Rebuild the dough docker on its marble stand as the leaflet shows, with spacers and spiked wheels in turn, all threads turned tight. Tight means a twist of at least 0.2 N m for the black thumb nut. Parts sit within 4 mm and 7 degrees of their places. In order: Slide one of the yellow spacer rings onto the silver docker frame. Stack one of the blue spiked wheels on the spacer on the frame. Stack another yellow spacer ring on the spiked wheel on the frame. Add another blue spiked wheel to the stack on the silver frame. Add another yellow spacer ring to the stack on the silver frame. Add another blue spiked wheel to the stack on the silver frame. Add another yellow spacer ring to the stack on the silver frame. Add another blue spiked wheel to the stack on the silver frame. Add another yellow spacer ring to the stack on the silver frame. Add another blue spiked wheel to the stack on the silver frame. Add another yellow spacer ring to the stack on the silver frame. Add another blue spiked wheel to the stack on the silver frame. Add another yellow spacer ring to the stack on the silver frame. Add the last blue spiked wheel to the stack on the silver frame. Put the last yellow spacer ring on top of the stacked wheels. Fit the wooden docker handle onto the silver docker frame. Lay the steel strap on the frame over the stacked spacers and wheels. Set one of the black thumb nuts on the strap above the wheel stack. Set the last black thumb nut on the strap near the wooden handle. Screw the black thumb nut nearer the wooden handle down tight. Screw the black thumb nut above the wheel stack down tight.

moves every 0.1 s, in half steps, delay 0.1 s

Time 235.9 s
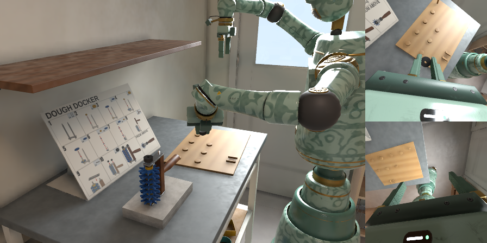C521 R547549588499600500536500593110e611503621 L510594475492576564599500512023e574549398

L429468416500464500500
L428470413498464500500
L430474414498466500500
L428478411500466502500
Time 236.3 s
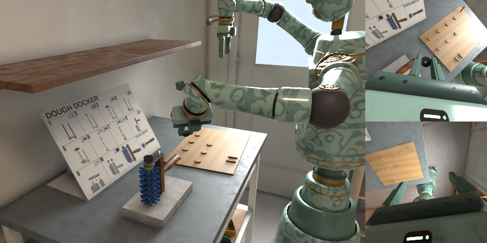C521 R547549588499600500536500593110e611503621 L495588457477577560593499536023e576548397

L430484414500466502500
L438494422498468501500
L449504435498472501500
L468514462500478502500
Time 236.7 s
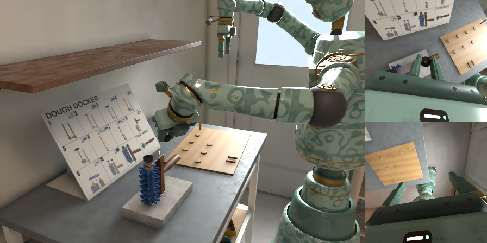C521 R547549588499600500536500593110e611503621 L482587441464576554583500556023e574548398

L487520485500486502500
L499516498
L502506500498498500500
hold
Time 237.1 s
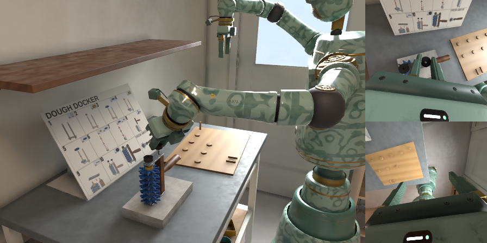C521 R547549588499600500536500593110e611503621 L480590439460576551579500561023e574549398

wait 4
L500500500
hold
L502502500
L502502500
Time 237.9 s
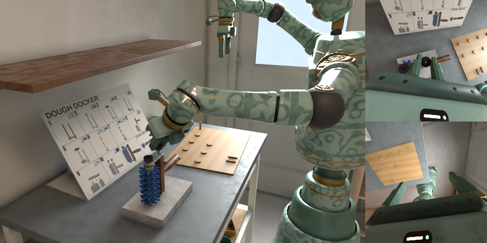C521 R547549588499600500536500593110e611503621 L480590439461577551579500561023e574549398

L502502500
L500502500
L500504500
L500504500
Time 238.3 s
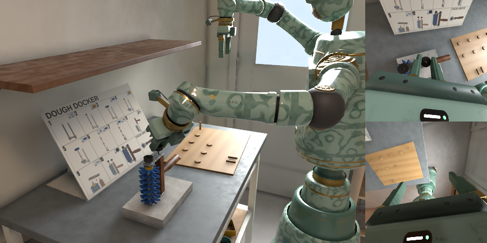C521 R547549588499600500536500593110e611503621 L480591439461577551579500561023e574549398

L502504500
L500506498
L500504498
L500504500
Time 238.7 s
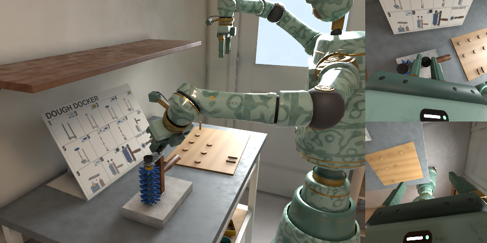C521 R547549588499600500536500593110e611503621 L480592439461577551579500561023e574549398

hold
L500502500
L502502499
L502502499
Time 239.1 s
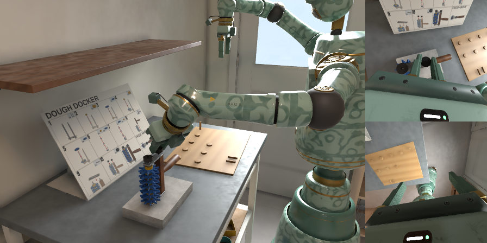C521 R547549588499600500536500593110e611503621 L480592439461577551579500561023e574549398

L500500498500500500515
hold
hold
hold
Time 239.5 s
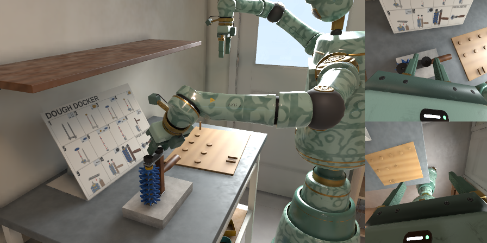C521 R547549588499600500536500593110e611503621 L480593439461577551579500561038e574549398

hold
hold
L502500500491512494500
L502502499480526487500e459500527
L502502500471544483500
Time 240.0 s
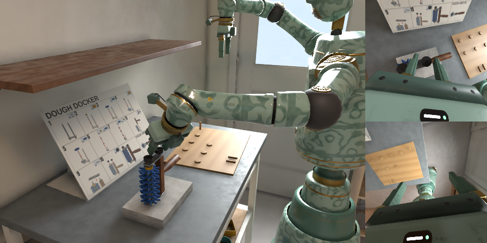C521 R547549588499600500536500593110e611503621 L480593438471583548586500551038e570549401

L502500499463554481500
L504502499457560484500
L505502497454562487500
L505502497452562493500
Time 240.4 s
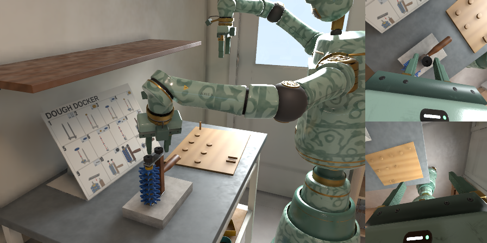C521 R547549588499600500536500593110e611503621 L481594438497596527599500510038e556549413

L503500497453560497500
L503500497461550501500
L503500497469536503500
L502500499481520504500
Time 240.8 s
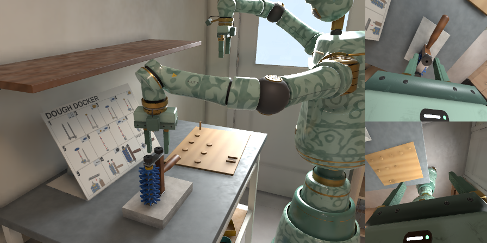C521 R547549588499600500536500593110e611503621 L481594438500600502598500478038e552547419

L500500498
hold
hold
hold
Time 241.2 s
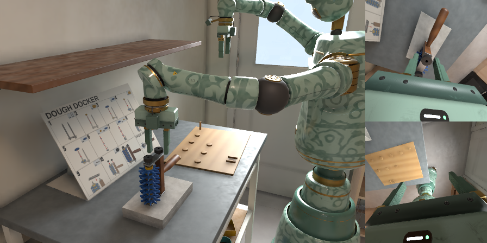C521 R547549588499600500536500593110e611503621 L481594437500600500597500477038e552548419

hold
L502498500500500500481
hold
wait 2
L502500500500508500500
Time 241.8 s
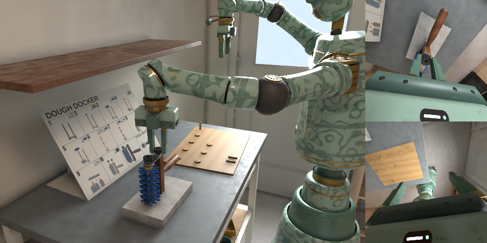C521 R547549588499600500536500593110e611503621 L481594437500600500597500477024e552548419

L502500500500546500494
L500500500500586498500
L500500500500608498500
L500500500500612500500
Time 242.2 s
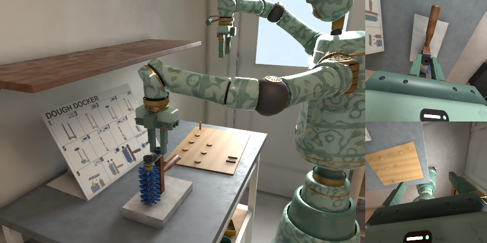C521 R547549588499600500536500593110e611503621 L481594437500600500580500440024e551549419

L502500500500614500500
L502500499500614500500
L500498500500612500500
L500498500500612500500
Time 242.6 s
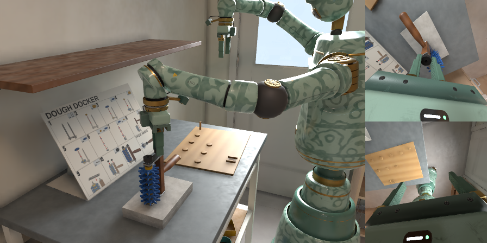C521 R547549588499600500536500593110e611503621 L482594437500600501511501401024e551551420

L500498500498614500500
L502498499498614500500
L500498498500614500500e500504500
L500498500500614500500
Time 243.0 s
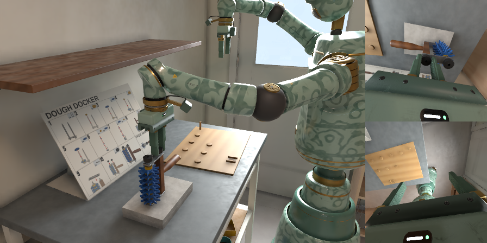C521 R547549588499600500536500593110e611503621 L482594437500600500435500424024e551553420

L500498500500612500500
L500498500500612500500
L500498500500614500500
L500498500500614500500
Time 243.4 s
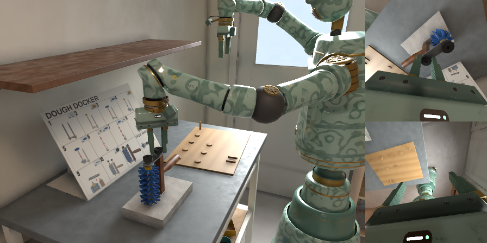C521 R547549588499600500536500593110e611503621 L481594437500600500400500505024e551555421

L502498500500612500500
L502498500500612500500
L500498500500614500500
L500498500500614500500
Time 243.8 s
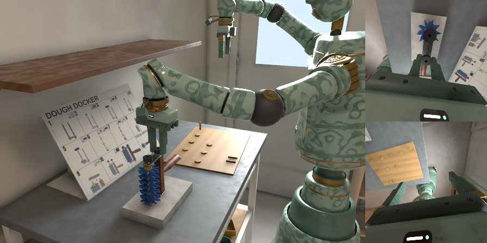C521 R547549588499600500536500593110e611503621 L481594438500600500435500576024e550557422

L500498500500612500500
L502498499500612500500
L502498499500614500500
L500498500500614500500
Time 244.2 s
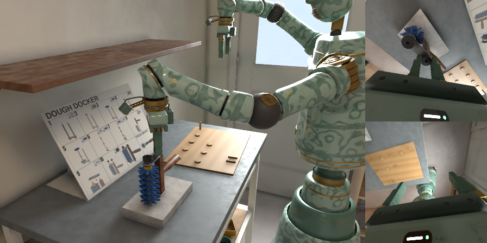C521 R547549588499600500536500593110e611503621 L481594437500600501501499600024e550560423

L500498500500614500500
L500498500500606500500
L500498500500566502500
L500498500498526501500
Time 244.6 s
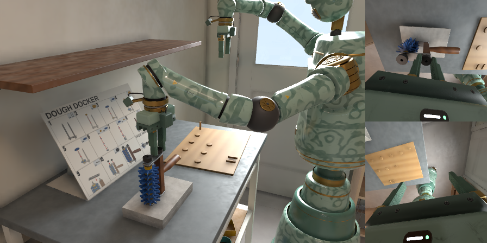C521 R547549588499600500536500593110e611503621 L481594438501600501572499569024e549562426

hold
hold
L502498499500500502510
hold
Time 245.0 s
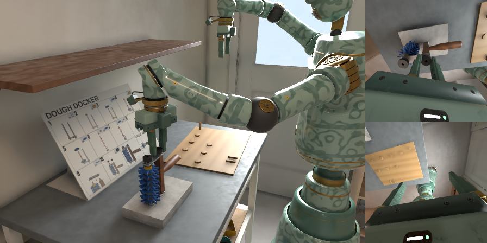C521 R547549588499600500536500593110e611503621 L481594438501600500574500568024e549563425

hold
L500498500
L500498500500492500500
L500498500500454500500
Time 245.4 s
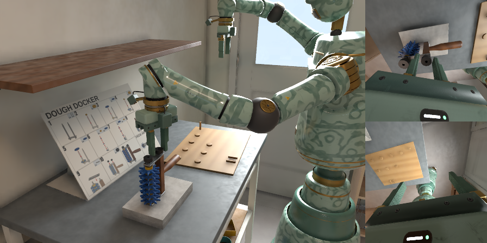C521 R547549588499600500536500593110e611503621 L481594437500600500572500569034e549563425

L502500500500414500500
L502498500500392502500
L502498500500388502500
L500498500501386502500
